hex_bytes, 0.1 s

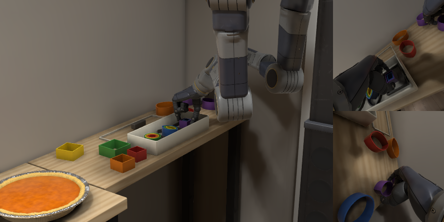R 155 582 1935, 12 90 42, -99 11 4, 33, tips 15 13 125, 15 77 125, 6 43 74, -10 40 65, -21 39 59. L 61 575 1692, -7 100 6, 80 9 -59, 23, tips 14 -20 124, 15 -73 125, 7 -44 64, -10 -43 57, -22 -41 52. Base. Camera 611, 0 31 95, 100 1 0

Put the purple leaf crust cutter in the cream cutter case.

800800800800800800D607FF81B8007FF7E5800800800800800800800800800800800800800800800800BD98008008008008008008007F9810801816834803808817800800800
